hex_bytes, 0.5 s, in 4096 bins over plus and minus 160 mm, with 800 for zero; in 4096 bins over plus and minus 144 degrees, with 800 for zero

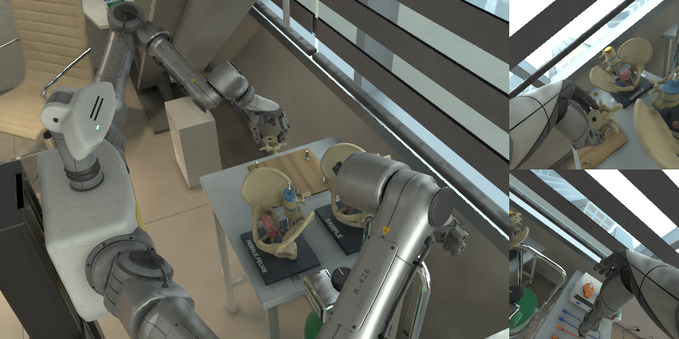R 219 653 554, 0 100 0, 93 0 37, 104, tips 9 -10 133, 25 112 135, 7 113 135, -11 113 131. L -15 861 1169, -2 100 -6, -97 -4 -25, 40, tips 14 -23 134, 26 -78 135, 6 -79 135, -11 -46 60. Base. Camera 1117, -4 64 77, 100 7 0

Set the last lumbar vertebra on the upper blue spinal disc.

7F5800803800800800000800800800800800800800800800800800800BF27926CD812808621C2D800800800800800800800800800800800800800800800
